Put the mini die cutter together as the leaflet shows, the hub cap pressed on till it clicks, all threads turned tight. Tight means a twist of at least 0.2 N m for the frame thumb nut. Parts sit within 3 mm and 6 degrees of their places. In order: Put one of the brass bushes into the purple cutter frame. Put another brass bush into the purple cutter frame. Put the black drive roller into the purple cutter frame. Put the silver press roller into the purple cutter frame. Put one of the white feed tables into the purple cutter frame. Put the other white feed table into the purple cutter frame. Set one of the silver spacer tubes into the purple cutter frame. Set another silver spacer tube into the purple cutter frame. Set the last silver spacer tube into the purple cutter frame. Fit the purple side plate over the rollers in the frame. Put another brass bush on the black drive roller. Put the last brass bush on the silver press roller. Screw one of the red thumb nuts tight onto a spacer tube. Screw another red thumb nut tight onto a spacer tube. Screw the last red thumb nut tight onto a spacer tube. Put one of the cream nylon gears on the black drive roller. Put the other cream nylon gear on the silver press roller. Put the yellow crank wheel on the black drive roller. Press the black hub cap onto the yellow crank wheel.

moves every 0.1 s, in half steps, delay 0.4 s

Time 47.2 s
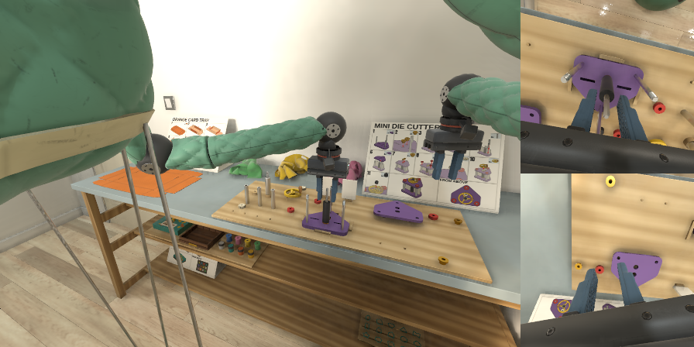C520 R620569406500600500401500511030e590520283 L546587421500600498411500545030e419545420

L446496566500500500507
L437504577e454490537
L437506579e451488539
L435508581
L435508581
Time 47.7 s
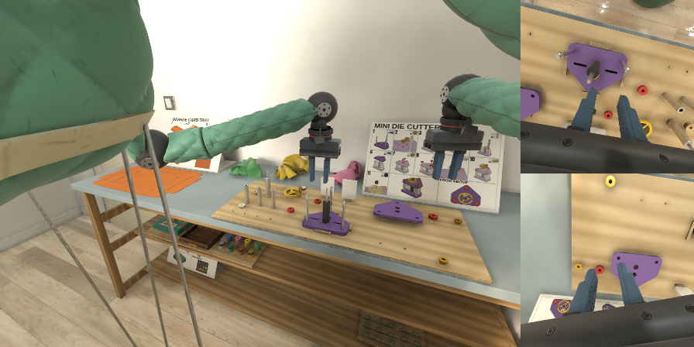C520 R620569406500600500401500511030e590520283 L539576429500600499411500545030e416543426

L437506581
L437508579
L435508579
L435508579e458482528
L440506575502500498500e462480527
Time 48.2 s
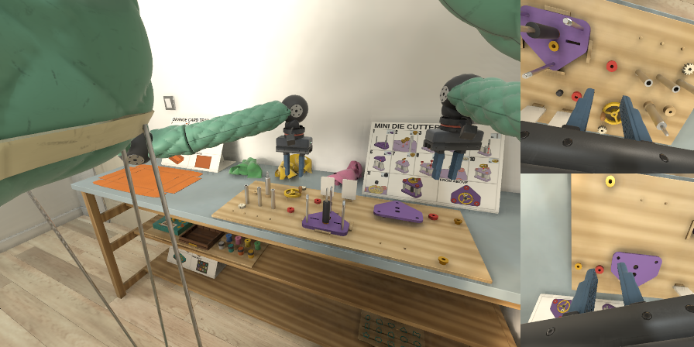C520 R620569407500600500401500511030e590520283 L523578451500600499411500545037e400542435

L445506568e467482522
L454506554
L468504538
L482500519
hold
